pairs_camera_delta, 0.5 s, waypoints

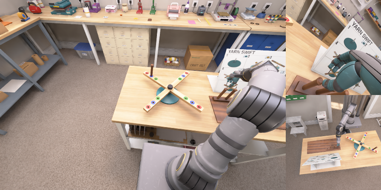R 515 -69 653, 2 59 81, 40 -74 53, 29, tips 13 19 104, 20 60 106, 5 61 105. Base. Head 8 52. Camera 643, 0 -62 -79

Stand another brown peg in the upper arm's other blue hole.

position x=+0 y=+29 z=+29 rotation rx=+0.0 ry=+0.4 rz=+0.5 grip=-1 thumb thumb_x=+0 thumb_y=+1 thumb_z=+0 index index_x=+0 index_y=-2 index_z=+0 middle middle_x=+0 middle_y=-1 middle_z=+0 | base forward=+0 left=+0 turn_left=+0.0
